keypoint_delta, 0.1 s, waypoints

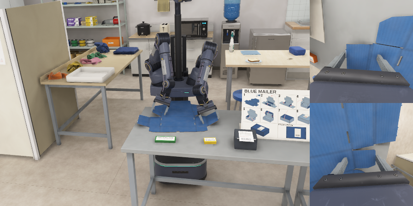R -13 881 1925, -36 93 2, -93 -36 7, 87. L 332 879 1760, 36 93 -2, -93 36 5, 97. Base. Camera 912, -2 39 92, 100 5 0

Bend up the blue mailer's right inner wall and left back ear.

R540513497422491508459445503 L458516504582492496540439496 B500500500
